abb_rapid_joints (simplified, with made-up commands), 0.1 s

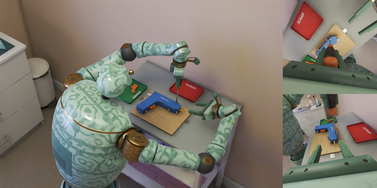R joints 83 45 -53 79 -80 105 -105, 568 -163 119, -25 88 -41, 96 27 -1, 56. L joints 123 -2 -76 62 -137 140 147, 566 -33 202, 0 0 -100, -72 -69 0, 29. Torso joints 153. Base. Camera -445 -1040 1514, 43 56 -70, 79 -61 0
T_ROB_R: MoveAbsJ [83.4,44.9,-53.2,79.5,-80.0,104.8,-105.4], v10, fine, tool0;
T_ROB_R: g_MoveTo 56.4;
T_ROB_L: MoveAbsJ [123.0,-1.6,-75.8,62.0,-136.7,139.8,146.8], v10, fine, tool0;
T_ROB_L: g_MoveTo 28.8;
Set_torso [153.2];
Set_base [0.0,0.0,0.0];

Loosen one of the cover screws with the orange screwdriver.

T_ROB_R: MoveAbsJ [83.3,44.9,-53.2,79.4,-80.0,104.8,-105.5], v10, fine, tool0;
T_ROB_L: MoveAbsJ [125.4,-1.4,-80.0,61.1,-129.7,135.4,119.7], v200, fine, tool0;
T_ROB_L: g_MoveTo 0.0;
Set_base [0.0,-0.2,0.0];
